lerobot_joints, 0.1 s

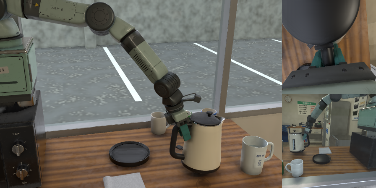R joints 11 92 -21 49 -123 -27 -56, 645 -238 175, 36 -1 -93, 0 -100 1, 28. Camera 235 -1176 725, 23 91 -36, 97 -24 1
{"j1.pos": 11.4, "j2.pos": 92.3, "j3.pos": -20.7, "j4.pos": 49.3, "j5.pos": -123.3, "j6.pos": -27.3, "j7.pos": -55.8, "grip.pos": 30}

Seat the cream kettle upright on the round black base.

{"j1.pos": 12.0, "j2.pos": 90.3, "j3.pos": -18.4, "j4.pos": 51.8, "j5.pos": -122.0, "j6.pos": -25.0, "j7.pos": -59.4, "grip.pos": 0}
